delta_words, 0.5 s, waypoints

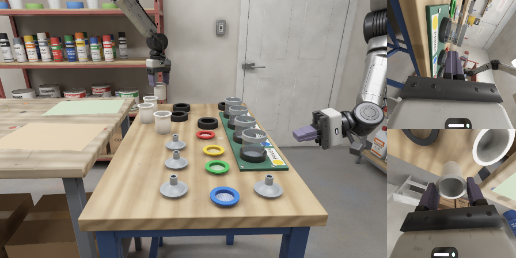R -154 233 1140, 0 100 1, -76 1 -65, 60. L 289 278 640, -97 25 -3, -25 -97 -1, 0. Base. Camera 1210, 0 37 93, 100 0 0

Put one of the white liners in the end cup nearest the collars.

R right 165 up 42 near 86 tipaway 0 close 1 L right 0 open 1 B500500500
